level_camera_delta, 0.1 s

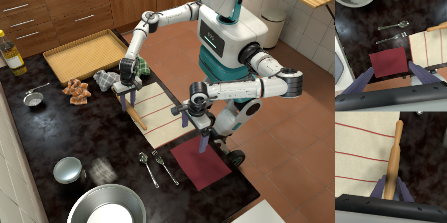R -199 1075 936, -9 99 -5, -83 -10 -55, 38. L 106 945 659, 0 100 0, -45 0 89, 128. Base. Camera 1897, 0 77 64, 100 0 0

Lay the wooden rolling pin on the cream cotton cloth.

R538498504502501496462 L500500500
